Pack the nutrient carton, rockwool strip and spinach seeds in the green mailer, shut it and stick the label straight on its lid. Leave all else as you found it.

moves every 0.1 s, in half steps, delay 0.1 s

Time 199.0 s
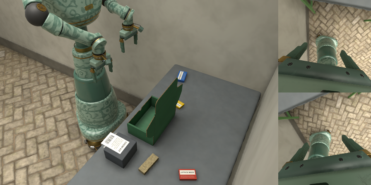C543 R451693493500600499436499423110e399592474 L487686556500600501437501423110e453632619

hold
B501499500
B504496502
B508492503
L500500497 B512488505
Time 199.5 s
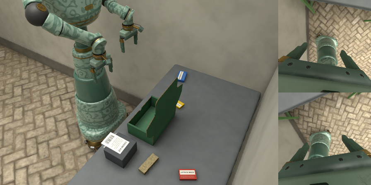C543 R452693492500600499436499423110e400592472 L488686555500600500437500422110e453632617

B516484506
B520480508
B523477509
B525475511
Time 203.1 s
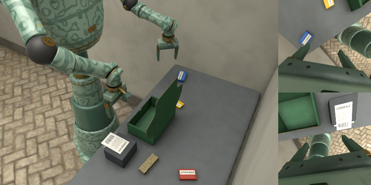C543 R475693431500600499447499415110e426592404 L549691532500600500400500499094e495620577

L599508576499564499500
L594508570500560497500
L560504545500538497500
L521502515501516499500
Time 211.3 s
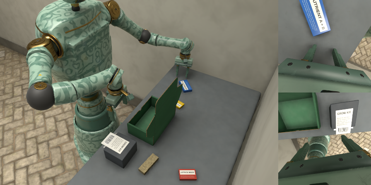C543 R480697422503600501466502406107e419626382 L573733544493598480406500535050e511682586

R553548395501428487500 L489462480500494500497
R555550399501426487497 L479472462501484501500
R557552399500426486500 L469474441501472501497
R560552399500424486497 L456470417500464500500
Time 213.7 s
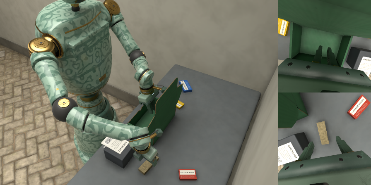C543 R507718378514598516575500433074e433647391 L517710441517598488443500418014e500678516

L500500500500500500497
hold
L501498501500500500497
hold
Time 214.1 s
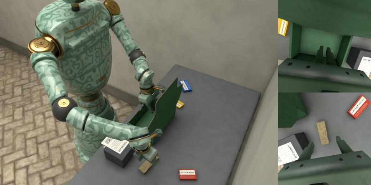C543 R507718378514598516574501433074e433647391 L518710441517598488443500418006e500678516

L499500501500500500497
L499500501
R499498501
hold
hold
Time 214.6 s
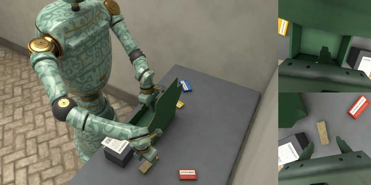C543 R507718378513598516575501433074e433647391 L518710441517598488443500418000e500678516

L504500507500502500511
L527504541500510500500
L550506578499520501512
L564510597499526501500
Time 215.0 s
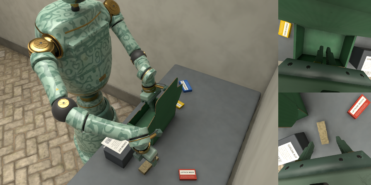C543 R507718378514598516574501433074e433647391 L523711449516598487437500422023e503682523

L567510600500528500511
L567510600501528499500
L566510599500526500511
L566508599501526501500
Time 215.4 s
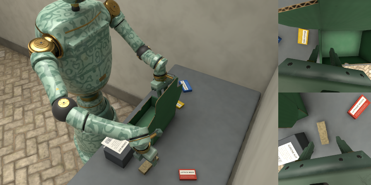C543 R507718378514598516574501433074e433647391 L539713473513598483421499438045e511685544

L564508597501526501512
L564508597500526500500
L564510600500526500511
L566510599501526499500e506490574
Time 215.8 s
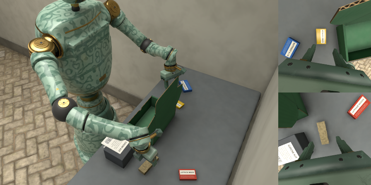C543 R507718378514598516574501433074e433647391 L551715491509598481412499452068e515684563

L566510599501526499512e503490565
L564508597500526500500e503486559
L566510599500528500511e505484555
L566508599500528500500e506482545
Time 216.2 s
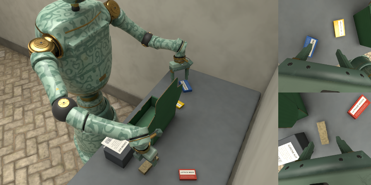C543 R507718378514598516574500433074e433647391 L565717512505598479404499471091e516681576

L560508593501524499500
R500498500 L537504559501516499500
hold
L500498500
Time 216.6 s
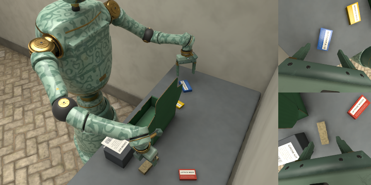C543 R507718378513598516574500433074e433647391 L574718525503598479401499483091e517678581

hold
hold
hold
L501532490500498500500
L503564480
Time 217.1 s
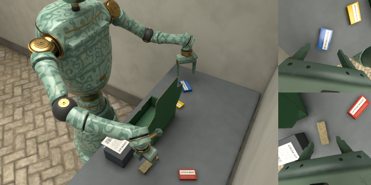C543 R507718378514598516574500433074e433647391 L574721524503598479402499482091e517679580

L503576475500498500500
L503572477
L501560482
L500544489
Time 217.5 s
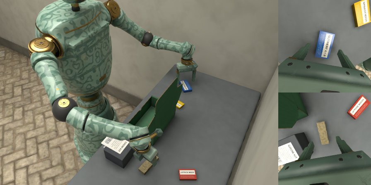C543 R507718378513598516574501433074e433647391 L575734520503598480402499481091e515683573

L501524496
hold
hold
L497498500499498499462
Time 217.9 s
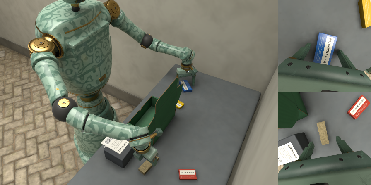C543 R507718378513598516574500433074e433647391 L575739519503598480402499481091e514684572

hold
L500500500500500500500
hold
hold
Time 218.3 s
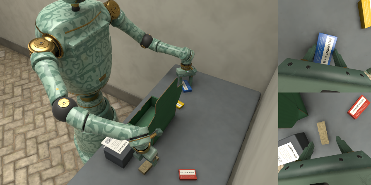C543 R507718378514598516574500433074e433647391 L575739519504598479402500481054e514684572

L499500501
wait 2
L497470500500500500497
L496442499
L494438494500498500500
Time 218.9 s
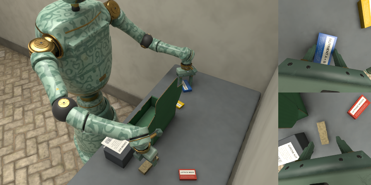C543 R507718378513598516574501433074e433647391 L575735519504598479402500481054e515683573

L487452487500496500500
L470460470500490500500e494504494
L453460454500482500500
L436460440500476500500
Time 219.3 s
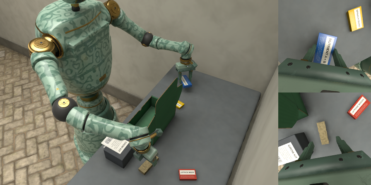C543 R507718378513598516574501433074e433647391 L570725514505598480403500475054e514683573

L425462428501474501500
L422466423501474501500
L420468421499474501500e493514453
L419472417499474501500e491514443
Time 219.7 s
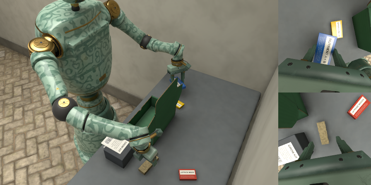C543 R507718378513598516574501433074e433647391 L553717497509598481411500455054e513685566

L419476417500474500500e493510436
L422478414500474500500e491504429
L425480411499474501500e488502421
L429484410499474501500e484498414
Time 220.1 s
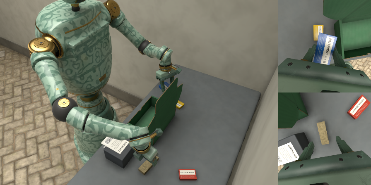C543 R507718378513598516574501433074e433647391 L538713481513598483419500441054e511687551

L432488407499474501500e480496410
L437490401500474500500e473488403
L443494398500472500500
L450496394500472500500
